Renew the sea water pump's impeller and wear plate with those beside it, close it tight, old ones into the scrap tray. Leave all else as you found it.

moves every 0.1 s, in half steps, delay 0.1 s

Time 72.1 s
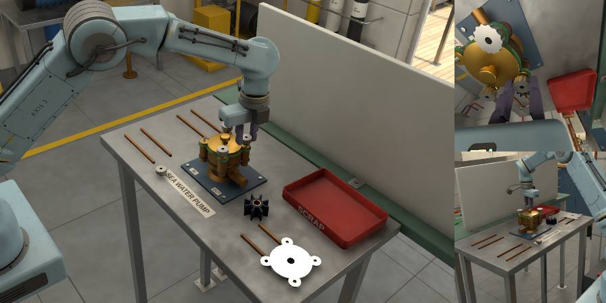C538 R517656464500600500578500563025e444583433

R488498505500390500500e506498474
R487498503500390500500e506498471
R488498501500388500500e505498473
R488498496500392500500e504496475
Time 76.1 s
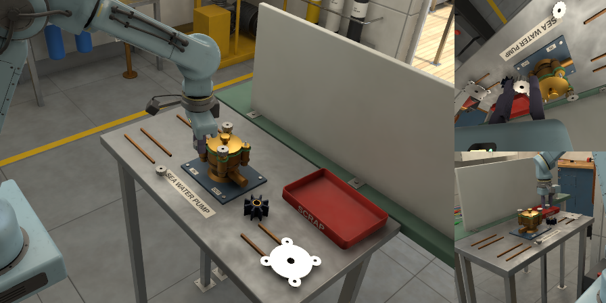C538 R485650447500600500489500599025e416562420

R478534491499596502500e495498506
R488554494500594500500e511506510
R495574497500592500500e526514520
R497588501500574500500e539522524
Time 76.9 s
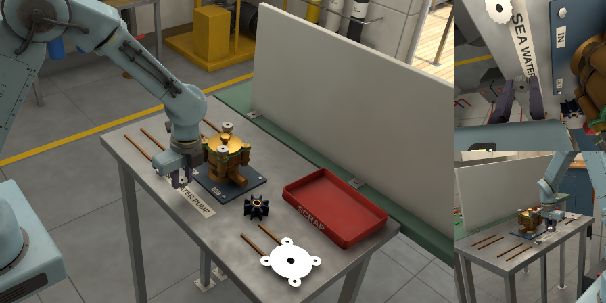C538 R481679445500600500578500563025e428569427

R500514500
hold
hold
R500500500500500500510
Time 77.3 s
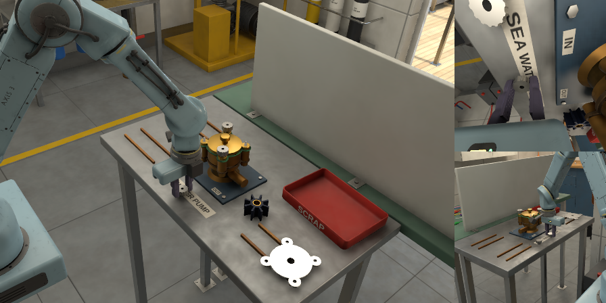C538 R481681445500600500578500563025e429570428

R500500500500500500509
hold
hold
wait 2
R504478502
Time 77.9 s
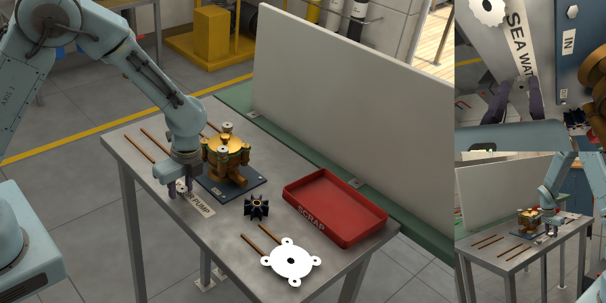C538 R481681445500600500578500563034e429570428

R504454505500502500500
R503428504500508500500
R502408501500518500500
R502400501500548500500
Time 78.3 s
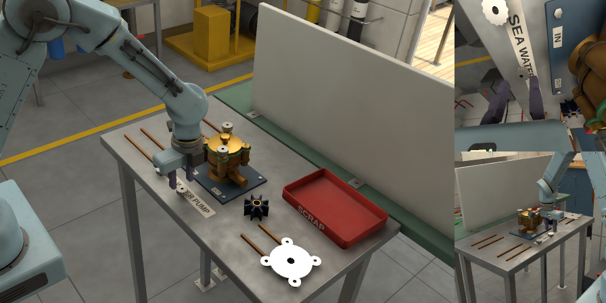C538 R482669446500600500580500559034e421565426

R504406502500580500500
R517422502500598500500
R533444501500602500500
R553472502500604500500e528514516
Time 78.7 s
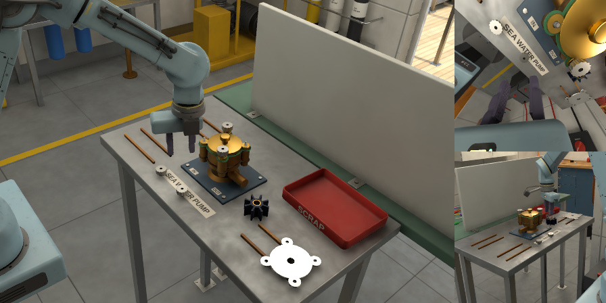C538 R484650446500600500600500503034e414563428

R563492503500602500500
R569500501500600500500
R565504504500594500500
R547514501501568498500
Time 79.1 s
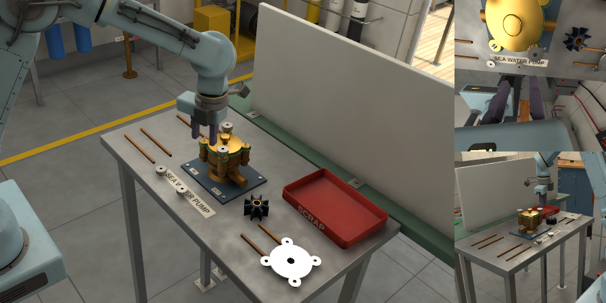C538 R498648447500600499574500432034e425569434

R527524500501542498500
R511518501500518500500
hold
hold
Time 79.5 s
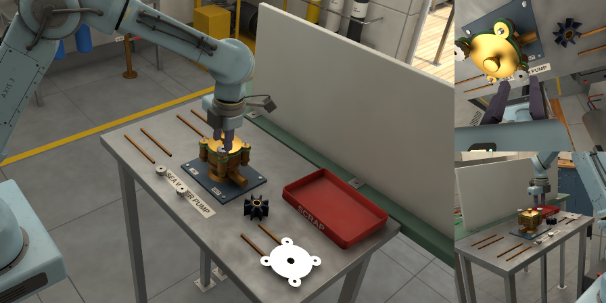C538 R504651447499600500552500415034e428572436

hold
hold
hold
hold
R500514500
